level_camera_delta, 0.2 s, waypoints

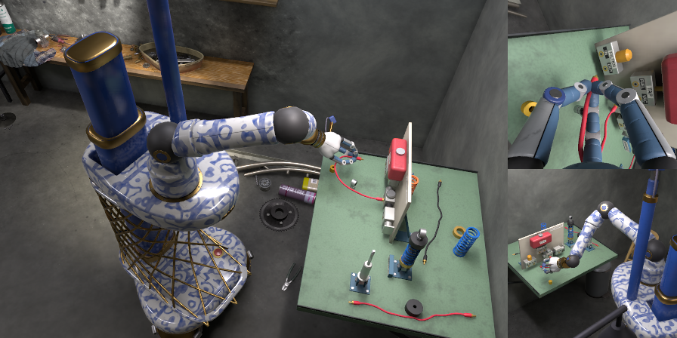R 342 1167 1023, 82 57 3, 34 -45 -83, 1, tips 0 -9 148, 5 3 147, -8 6 148. Base. Camera 1923, 0 77 64, 100 0 0

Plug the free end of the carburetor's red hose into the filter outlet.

R520512504506524484499t500508496i491495495m510493495 B500500500
